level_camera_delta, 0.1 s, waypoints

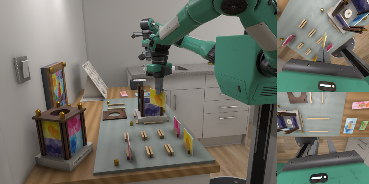R 60 114 1301, 1 100 -1, -30 1 95, 31. L 82 216 845, -2 100 3, 74 0 68, 2. Base. Camera 1225, -1 25 97, 100 3 0

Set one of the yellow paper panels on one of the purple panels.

R500500500501501500500 L499485514500485500498 B500500500
